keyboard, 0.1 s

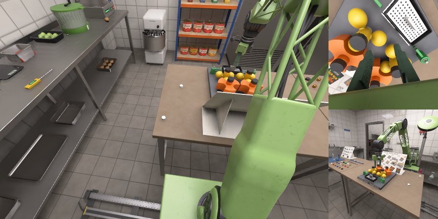R 461 475 781, 0 100 0, 61 0 79, 43. Base. Camera 622, 0 77 64, 100 0 0

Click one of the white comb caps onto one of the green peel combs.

> a23 f2 s4
